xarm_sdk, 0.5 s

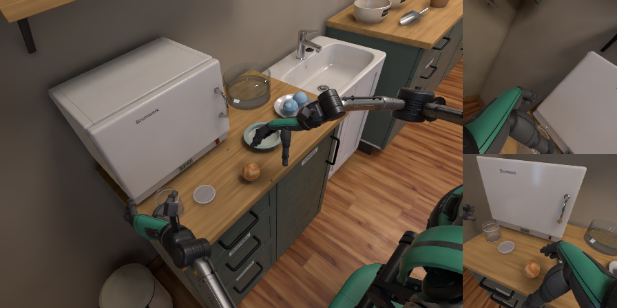R 547 92 129, 4 50 -87, 100 2 6, 96, tips 15 -12 123, 21 106 124, 4 106 125, -13 107 122, -28 104 102. L 663 428 147, 78 -55 -29, -58 -82 1, 96, tips 15 12 123, 21 -106 124, 4 -106 125, -13 -107 122, -28 -104 102. Camera 174 521 727, 55 -42 -72, -70 -71 -11
right.set_servo_cartesian([547.1, 91.7, 129.0, 176.2, -29.8, 93.2])
right.set_gripper_position(850)
right.move_thumb(15.0, -12.1, 123.1)
right.move_index(21.1, 105.7, 124.2)
right.move_middle(4.0, 106.4, 125.3)
right.move_ring(-12.5, 106.8, 121.6)
right.move_little(-28.1, 104.5, 102.2)
left.set_servo_cartesian([663.2, 428.3, 147.2, 178.9, -73.0, -34.3])
left.set_gripper_position(850)
left.move_thumb(15.1, 12.0, 123.1)
left.move_index(21.1, -105.7, 124.2)
left.move_middle(4.0, -106.3, 125.3)
left.move_ring(-12.5, -106.9, 121.5)
left.move_little(-28.1, -104.4, 102.2)

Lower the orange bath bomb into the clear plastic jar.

right.set_servo_cartesian([541.1, 93.3, 124.1, 179.8, -30.2, 90.1])
right.move_thumb(14.9, -12.0, 123.1)
right.move_index(21.1, 105.6, 124.3)
right.move_middle(3.9, 106.3, 125.3)
right.move_ring(-12.6, 106.7, 121.6)
right.move_little(-28.1, 104.3, 102.2)
left.set_servo_cartesian([663.0, 428.2, 147.1, 178.9, -73.0, -34.3])
left.move_thumb(15.0, 11.9, 123.1)
left.move_index(21.1, -105.6, 124.2)
left.move_middle(4.0, -106.2, 125.3)
left.move_ring(-12.6, -106.9, 121.5)
